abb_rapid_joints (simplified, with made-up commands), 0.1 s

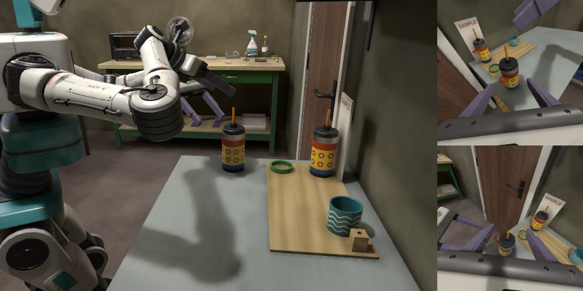R joints 79 55 -61 133 -133 86 64, 532 -186 281, 82 10 -56, 12 -99 0, 89. L joints 58 24 -55 90 -99 57 -25, 550 -71 153, 23 -80 -56, -96 -27 0, 95. Torso joints 350. Camera 75 -1028 489, 43 82 -38, 88 -47 -1
T_ROB_R: MoveAbsJ [78.8,54.7,-61.2,133.0,-133.1,85.8,64.0], v10, fine, tool0;
T_ROB_R: g_MoveTo 89.2;
T_ROB_L: MoveAbsJ [58.2,23.7,-54.6,90.5,-99.0,56.9,-24.8], v10, fine, tool0;
T_ROB_L: g_MoveTo 94.9;
Set_torso [350.1];

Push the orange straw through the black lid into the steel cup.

Stop;
